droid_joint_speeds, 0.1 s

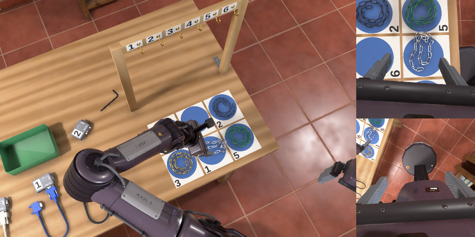R joints 156 8 -117 82 83 115 -38, 306 33 1366, 0 0 -100, 0 -100 0, 110. L joints 13 109 -49 122 -22 8 -107, 391 371 897, 38 -32 -87, -64 -76 0, 90. Torso joints 740. Camera 43 288 2063, 30 17 -94, 51 -86 1

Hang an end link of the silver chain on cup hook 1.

[0.00, 0.00, 0.00, 0.00, 0.00, 0.00, 0.00, 0.00, 0.01, -0.02, -0.15, -0.01, 0.19, -0.06, 0.05, 0.18, -0.001]
